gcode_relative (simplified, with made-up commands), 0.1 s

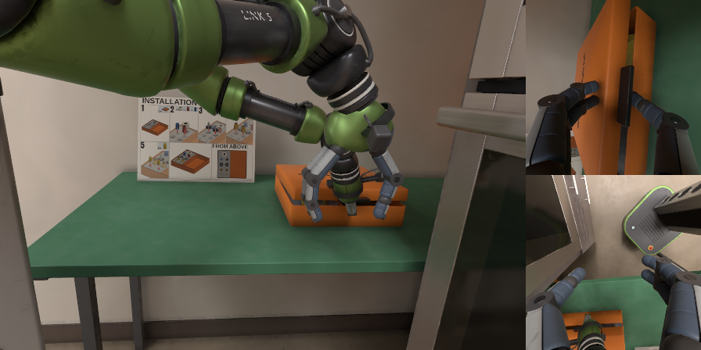R 286 -252 183, 0 0 -100, -76 65 0, 79, tips 0 -49 145, 12 48 146, -12 48 146. L 596 -103 98, 83 29 -47, -34 -40 -85, 39, tips 0 28 145, 12 -28 147, -12 -27 147. Base. Camera -96 -440 343, 70 66 -27, 69 -72 5

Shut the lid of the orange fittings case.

T1 G91 G1 X0.0 Y0.0 Z0.0 A0.0 B0.0 C0.0 S79.8
T2 G91 G1 X0.1 Y0.4 Z-0.5 A0.0 B0.0 C0.0 S38.0
